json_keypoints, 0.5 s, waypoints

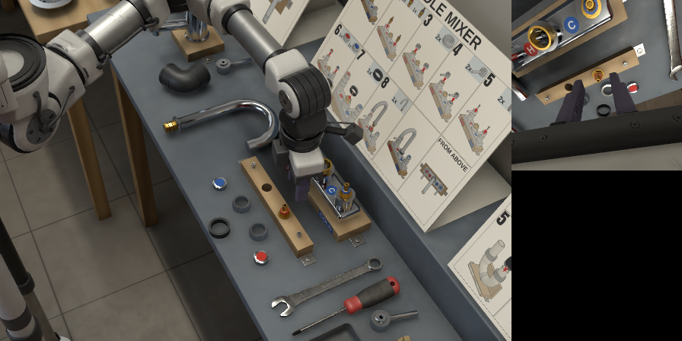R 635 -223 111, 1 1 -100, -23 -97 -1, 36. Base. Camera 214 -896 1108, 29 57 -77, 90 -45 0
{"arm": {"points": [633.8, -223.7, 230.9, 640.9, -195.9, 111.1, 628.3, -249.9, 110.7]}, "base": [0.0, 0.0, 0.000]}

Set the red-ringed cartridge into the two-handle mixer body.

{"arm": {"points": [615.7, -216.6, 207.6, 615.7, -187.5, 88.0, 615.4, -243.0, 87.3]}, "base": [0.1, -0.1, 0.000]}
